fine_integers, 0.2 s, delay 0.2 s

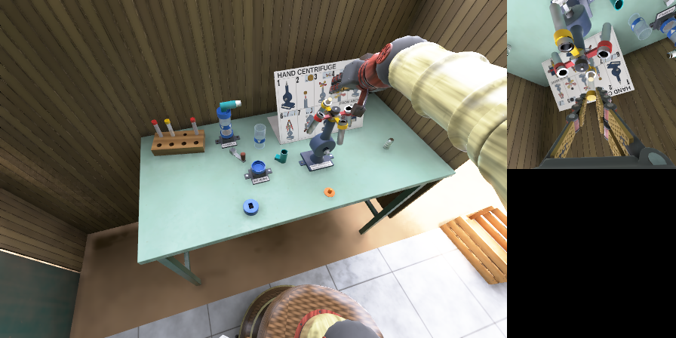R 675 80 337, 73 18 -66, -12 98 14, 19. Base. Camera 46 208 718, 57 13 -81, 22 -98 0
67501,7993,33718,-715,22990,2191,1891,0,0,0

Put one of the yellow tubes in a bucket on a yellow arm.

68562,8605,30112,-619,23004,2134,1418,-2,2,0
